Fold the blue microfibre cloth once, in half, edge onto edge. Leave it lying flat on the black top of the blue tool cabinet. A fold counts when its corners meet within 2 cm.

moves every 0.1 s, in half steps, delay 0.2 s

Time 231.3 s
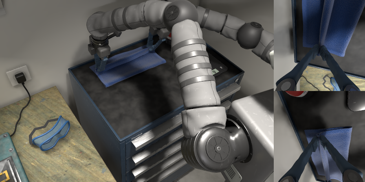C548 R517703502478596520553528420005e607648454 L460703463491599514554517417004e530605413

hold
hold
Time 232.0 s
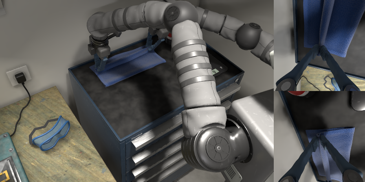C548 R516703503478595520553529420011e605648453 L459704464491598514554517418004e530605414

R500492500510498507500 L500498500506498505540
R503498499515498511500 L503506499512498508525
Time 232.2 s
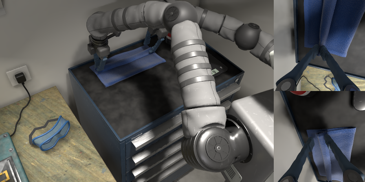C548 R515703503477595521552530420045e605648453 L459703464490598515554518418020e530605414

R503508499518498513500 L503514499514500509500
R500512500518500513500 L499516502514500509500
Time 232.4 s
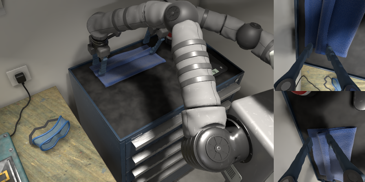C548 R516702503475594524552534422045e608649456 L459703464489598517554521418045e531604413

R495510506516500512500 L494512508512500508500
R487504518513500510500 L487506518510500507500
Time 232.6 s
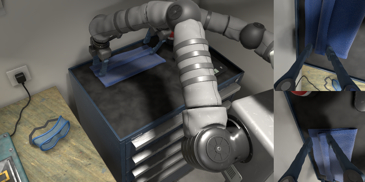C548 R516703503472592529551540424045e613651458 L459705464486597521554525419045e532603413

R480502528510500507500 L480502528508500506500
R474500537 L474500537
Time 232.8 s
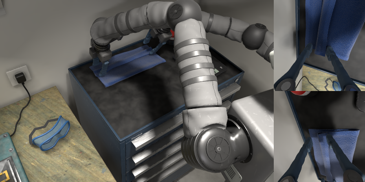C548 R515704504469589532550544425045e615653459 L458705465485596524553528420045e532603413

R471498539 L471500539
R472496542 L472498542e486544520
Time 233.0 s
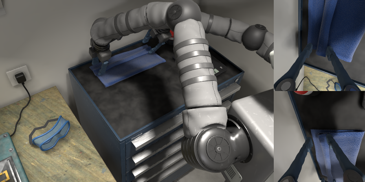C548 R513704507468588534549546426045e613653458 L457705468483595525553530421045e531604413

R473494540 L474496541
R478486534 L477486536
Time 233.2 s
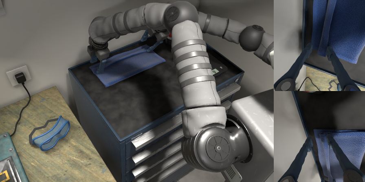C548 R511704510468588534549547426045e609652456 L454705471483595526553531421045e530607414

R483472527 L483472527
R491448514 L491448514
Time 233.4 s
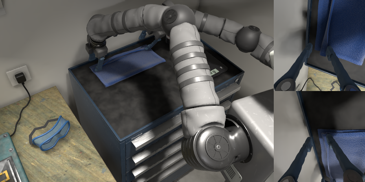C548 R509703513468588534549547426045e604651453 L452705474483595526553531421045e529610416

R500424500 L500424500
R513404482 L513404482
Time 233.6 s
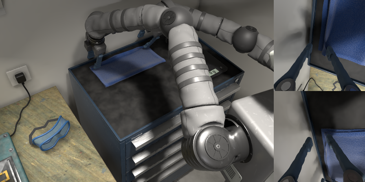C548 R508700515468588534549547426045e601649451 L451702475483595526553531421045e528611416

R524394467e550454534 L522392466
R532398453 L531398452
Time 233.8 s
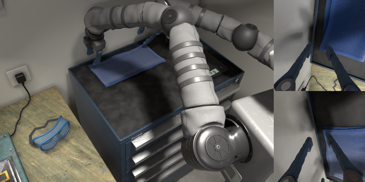C548 R508693514468588535549547427045e602645451 L452695475483595526553531421045e530607415

R536410446 L536410446e548428463
R533432451 L532432451
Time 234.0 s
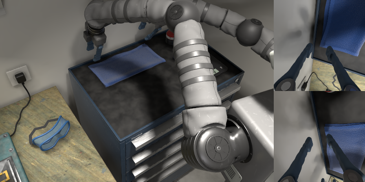C548 R511685511467588535549547427045e607642454 L454687472483595526553531421045e534602412

R526454462 L526452462
R517474477 L518474475
